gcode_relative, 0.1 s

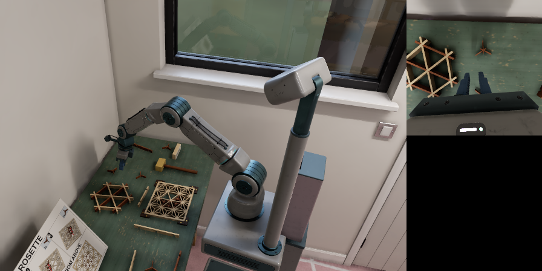R 701 -86 929, 18 6 -98, 28 -96 -1, 20. Base. Camera -65 968 2064, 25 -76 -59, -94 -35 5

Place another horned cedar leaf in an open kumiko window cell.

G91 G1 X19.6 Y-2.6 Z-4.8
